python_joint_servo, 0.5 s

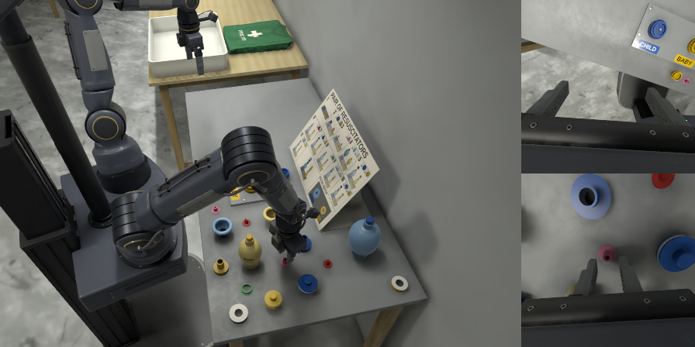R joints 12 44 -3 111 -41 27 12, 418 -276 770, 0 0 -100, 17 -99 0, 30. L joints -6 8 -23 92 -17 75 -13, 401 381 1073, 0 0 -100, 0 -100 0, 110. Torso joints 508. Base. Camera 94 -796 1749, 30 63 -72, 90 -44 -1
right.servo_j([0.209, 0.760, -0.057, 1.930, -0.708, 0.466, 0.218])
right.gripper.move(0.030)
left.servo_j([-0.105, 0.135, -0.402, 1.608, -0.292, 1.316, -0.230])
left.gripper.move(0.110)
torso.move(0.508)
base.move(0.000, 0.000, 0.000)

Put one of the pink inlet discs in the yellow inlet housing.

right.servo_j([0.203, 0.792, -0.075, 1.924, -0.720, 0.438, 0.233])
left.servo_j([-0.105, 0.134, -0.402, 1.608, -0.293, 1.318, -0.230])
